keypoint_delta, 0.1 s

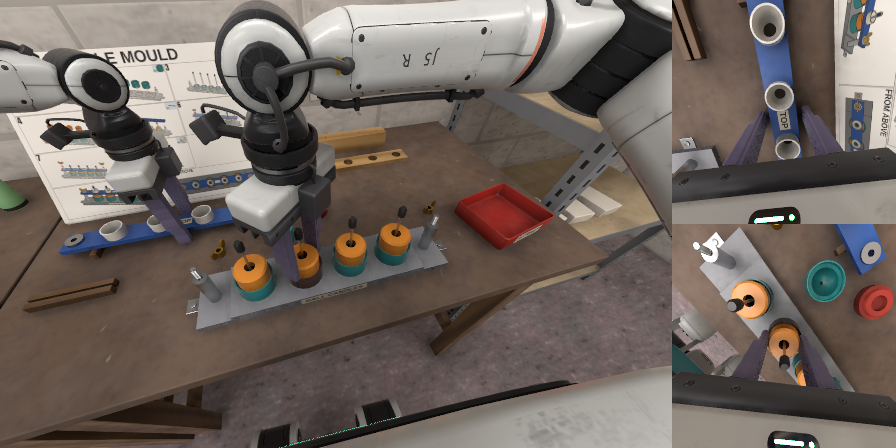R -52 307 206, 0 100 0, 49 0 87, 47. L -302 355 319, 0 100 -1, -27 0 96, 58. Base. Camera 1170, 0 74 67, 100 0 0

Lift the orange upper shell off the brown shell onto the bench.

R500488500505500509495500491 L500500500 B500500500
